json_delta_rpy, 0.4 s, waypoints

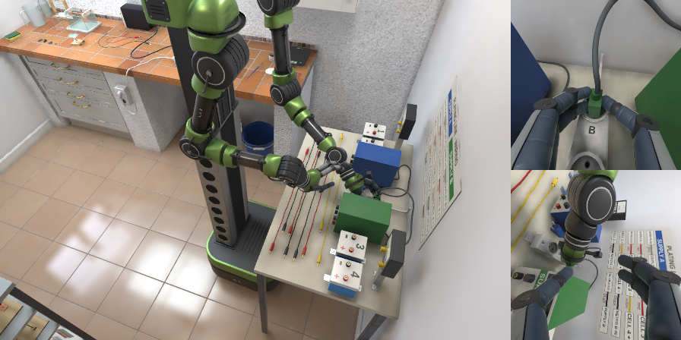R 419 -87 230, 65 70 -29, 16 25 96, 64, tips 0 -42 146, 12 40 147, -12 40 147. L 590 2 68, 82 12 -56, 11 -99 -4, 12, tips 0 14 144, 12 -14 146, -12 -15 146. Base. Camera 480 -906 1180, -28 59 -76, 92 38 -4

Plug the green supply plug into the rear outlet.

{"right": {"position": {"x": -0.2, "y": 0.5, "z": 0.1}, "thumb": {"thumb_x": 0.0, "thumb_y": 0.1, "thumb_z": 0.0}, "index": {"index_x": 0.0, "index_y": 0.4, "index_z": 0.0}, "middle": {"middle_x": 0.0, "middle_y": -0.1, "middle_z": 0.0}}, "left": {"position": {"x": -0.9, "y": -0.1, "z": 0.0}, "rotation": {"roll": -0.1, "pitch": 0.2, "yaw": 0.0}, "grip": 0.18, "thumb": {"thumb_x": 0.0, "thumb_y": 6.7, "thumb_z": 0.2}, "index": {"index_x": 0.0, "index_y": -6.6, "index_z": 0.0}, "middle": {"middle_x": 0.0, "middle_y": -5.0, "middle_z": 0.1}}, "base": {"forward": -0.2, "left": 0.1, "turn_left": 0.0}}
